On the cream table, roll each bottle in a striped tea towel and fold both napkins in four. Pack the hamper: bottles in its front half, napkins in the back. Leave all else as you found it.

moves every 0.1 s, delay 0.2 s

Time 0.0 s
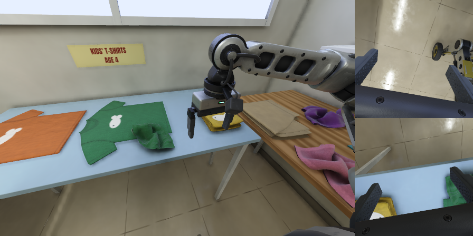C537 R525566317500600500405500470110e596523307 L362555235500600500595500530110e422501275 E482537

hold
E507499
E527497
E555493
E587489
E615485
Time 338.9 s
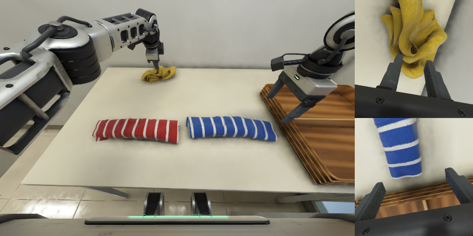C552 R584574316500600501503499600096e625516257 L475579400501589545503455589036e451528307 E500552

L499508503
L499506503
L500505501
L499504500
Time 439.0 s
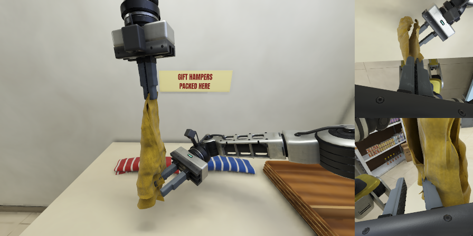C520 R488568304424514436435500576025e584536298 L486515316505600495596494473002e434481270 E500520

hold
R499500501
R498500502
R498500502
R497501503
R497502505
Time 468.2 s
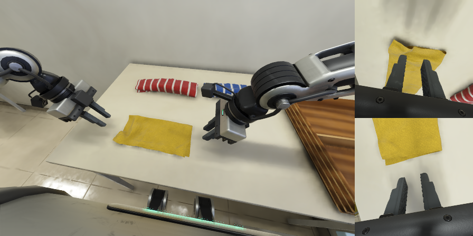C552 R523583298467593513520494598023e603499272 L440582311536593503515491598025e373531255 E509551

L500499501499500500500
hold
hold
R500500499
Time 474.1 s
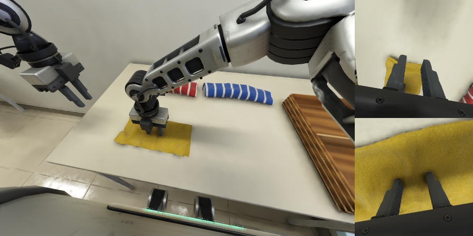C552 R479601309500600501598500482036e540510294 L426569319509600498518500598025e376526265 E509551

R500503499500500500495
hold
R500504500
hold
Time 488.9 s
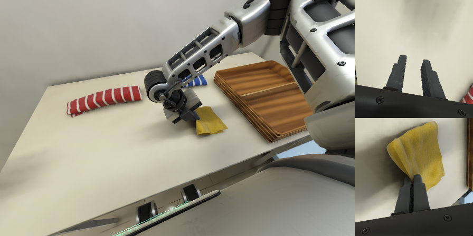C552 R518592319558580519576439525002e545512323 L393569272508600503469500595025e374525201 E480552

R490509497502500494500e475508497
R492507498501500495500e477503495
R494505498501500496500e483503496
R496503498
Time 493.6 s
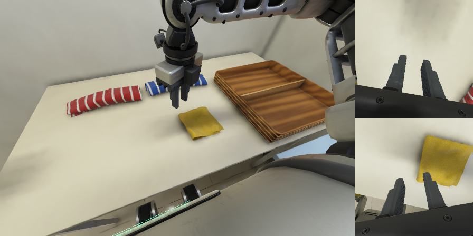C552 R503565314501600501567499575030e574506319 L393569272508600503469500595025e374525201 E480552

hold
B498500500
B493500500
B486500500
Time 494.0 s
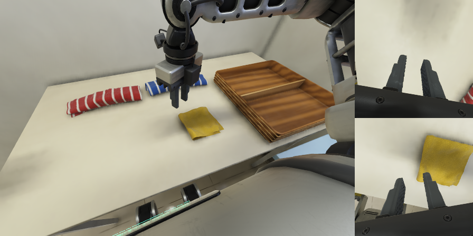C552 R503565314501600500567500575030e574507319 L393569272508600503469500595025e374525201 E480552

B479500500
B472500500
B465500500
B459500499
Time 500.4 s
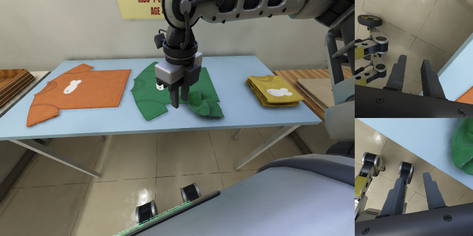C552 R503565314501600500567499575030e574507319 L393569273508600503469500595025e374525201 E480552

B533498439
B530499444
L500500500 B523499456
R500500499 B514499472
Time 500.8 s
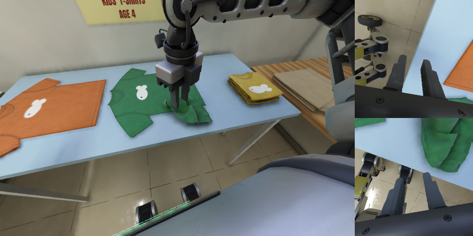C552 R503565314501600500567500575030e574507318 L393569272508600502469500595025e374525201 E480552

B505500489
R499500499 L500499498
L499500498
R500500500
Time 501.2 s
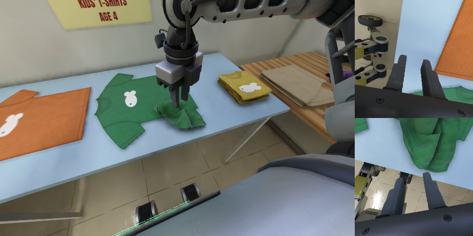C552 R503565314501600500567500575030e574507319 L393569272508600502469500595025e374525201 E480552

hold
hold
hold
E504496
E511490
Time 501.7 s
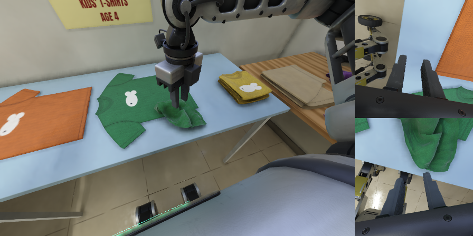C552 R503565314501600500567499575030e574507319 L393569272508600503469500595025e374525201 E480552

E514487
hold
hold
hold
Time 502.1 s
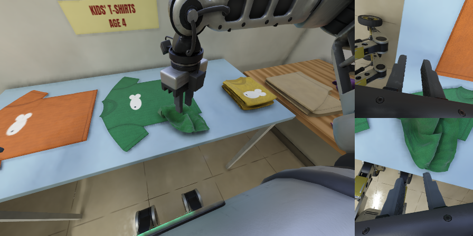C549 R507566313501600500570499571030e578507315 L395570277508600502473500596025e373526206 E482549

hold
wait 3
R501502503500501500500
R502503507500503500500
R503505512500505500500
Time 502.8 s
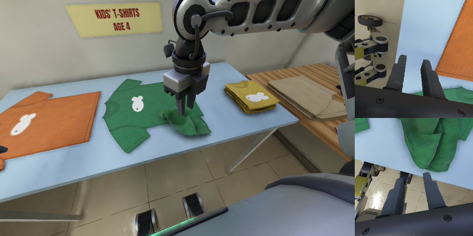C549 R507566313501600500571499571030e579508314 L395570277508600502474500596025e373526207 E483549

R504507515500507500503
R505509519500509500500
R506510523500510500500
R506510524500510500500
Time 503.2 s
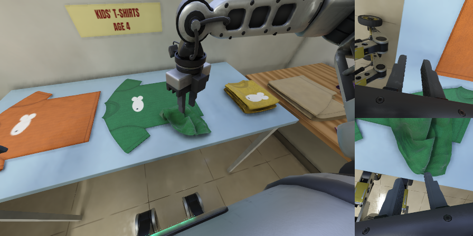C549 R509569320501600500578500563033e580510314 L395570277508600502474500596025e373526207 E483549

R506510524501510501500
R505509521501509501500
R505508517500508500500
R503505513500506500500
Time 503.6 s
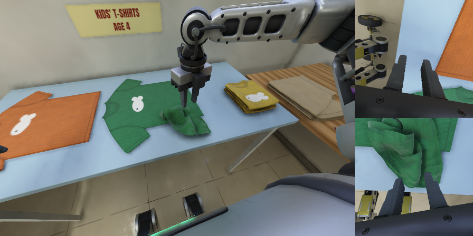C549 R511573330500600500586500550033e582513315 L395570277508600502474500596025e373526207 E483549

R502503508500504500500
R501502504
hold
hold
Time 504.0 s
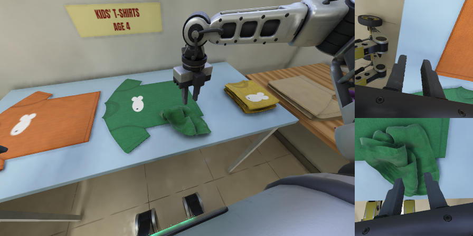C549 R513575334500600500589500545033e582514315 L395570277508600502474500596025e373526207 E483549

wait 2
R500499500
R500495500e500493499 L500496500e500496500
R500489500e500486499 L500488500e500488500
R500481500e500482500 L500481500e500483500
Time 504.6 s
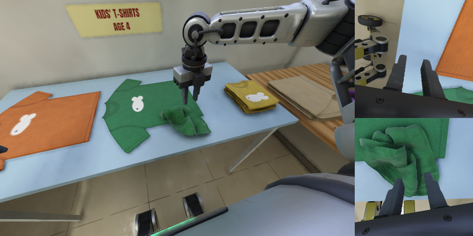C549 R513575334500600500589500545033e582514315 L395570277508600502474500596025e373526207 E483549

R500475500e500479500 L500476500e500480501
R500476500e500478500 L500477500e500479500
R500479500e500478500 L500478500e500478500
R500478500e500478500 L500478500e500478500
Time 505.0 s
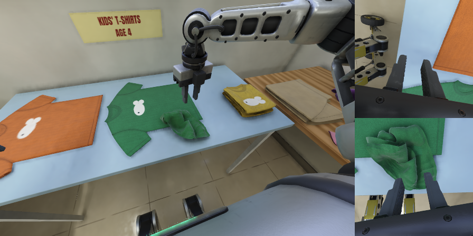C549 R513573334500600500589500545033e582513315 L395568277508600502474500596025e373526207 E483549

R500479500e500479500 L500478500e500478500
R500479500e500479500 L500479500e500479500
R500480500e500479500 L500480500e500480500
R500483500e500480500 L500483500e500480499
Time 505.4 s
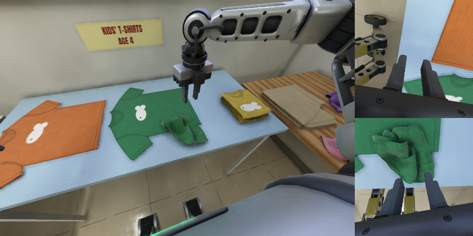C549 R513573334500600500589500545033e582513315 L395568277508600502474500596025e373526207 E483549

R500490500e500486501 L500490500e500484499
hold
hold
hold
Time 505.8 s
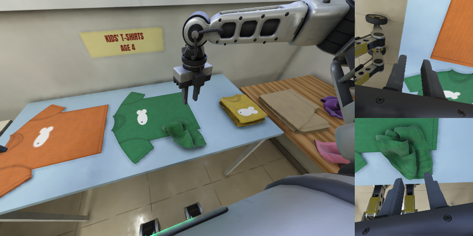C549 R512575334500600500589500545033e582514315 L395570278508600502474500596025e373527207 E483549

hold
hold
B496500500
B485500500
B470500500
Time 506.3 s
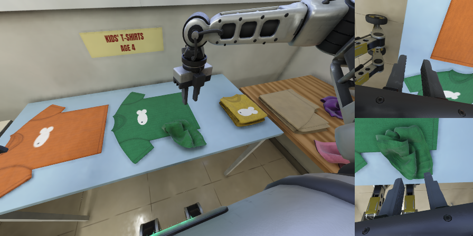C549 R513575334500600500589500545033e582514314 L395570277508600502474500596025e373527207 E483549

B456500500
B449500500
B449500500
L500500500 B457500500
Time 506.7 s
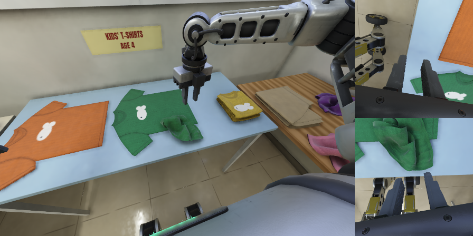C549 R513575334500600500589500545033e583514312 L395570277508600502474500596025e374527204 E483549

B470500500
B486500500
hold
hold
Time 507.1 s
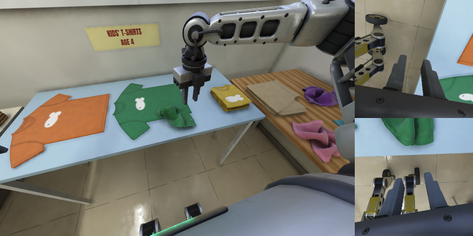C549 R512575334500600500589500545033e582514315 L395570278508600503474500596025e373527207 E483549

hold
hold
hold
hold
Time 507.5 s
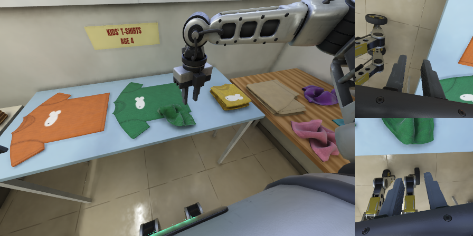C549 R513575334500600500589500545033e582514315 L395570277508600502474500596025e373527207 E483549

R501502500501498500500
R501504501502496500500
R502508502503493500500
R503511502504491499500
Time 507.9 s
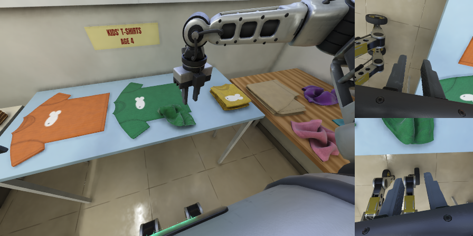C549 R513576334500600501588500547033e582514315 L395570277508600502474500596025e373527207 E483549

R503513502505488499500
R504514502505486499500
R504516503506486499500
R504516503506486499497
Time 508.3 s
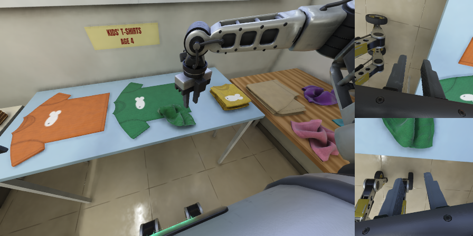C549 R514581335501600507580495560033e583516315 L395570277508600502474500596025e373527207 E483549

R504515503506486500500
R504515503506486500500
R504516502506486499500
R503516503506486499500
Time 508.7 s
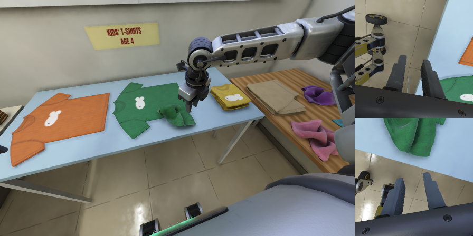C549 R516588336499599516565488575030e586520314 L395570277508600502474500596025e373527207 E483549

R503516503506486499500
R504515502506485499497
R504515502506485499500
R503515503506486499500e504504498
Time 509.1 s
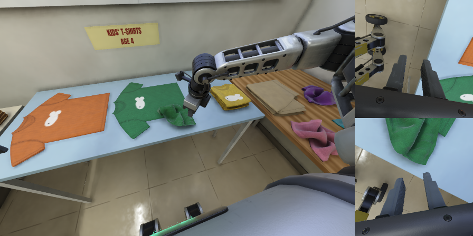C549 R517595338496597525547480586030e589523313 L395570277508600502474500596025e373527207 E483549

R503515503508488498500
R504514503510489497500
R504513502510490496500
R504512502511491495500
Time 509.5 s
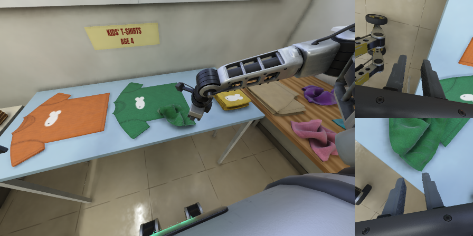C549 R519601339493594535528469591027e590525313 L395570277508600502474500596025e373527207 E483549

R503511501512492495500
R502511501513493495500
R503511502513493495500
R503510502513493494500
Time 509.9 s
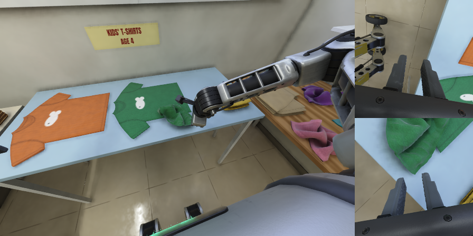C549 R520607339494587549513452587027e589529314 L395570277508600502474500596025e373527207 E483549

R502511502513493494500
R502514502512494495500
R501518501509496497500e485510506
R500520501506497498500e475496511
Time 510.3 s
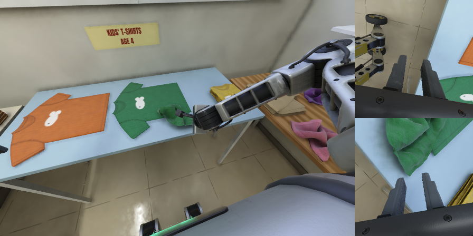C549 R521612340495576565499435576027e585535315 L395570277508600502474500596025e373527207 E483549

R500516502e471489511
R500510502e477488508
R501505501
hold
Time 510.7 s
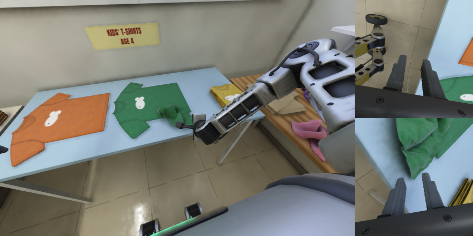C549 R522619341494571570495429571027e575532320 L395570277508600502474500596025e373526207 E483549

R500500500500500500500
hold
hold
R500501500
hold
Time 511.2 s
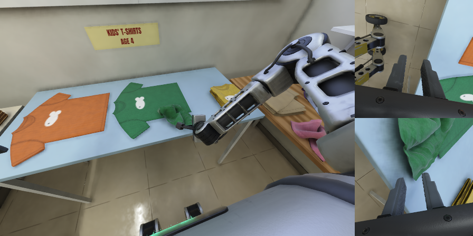C549 R522620341494571570495429571027e574532320 L395570277508600502474500596025e373527207 E483549

R500502501e496497502
R500503501e492496502
R501503502e491495502
R501503502e493496502
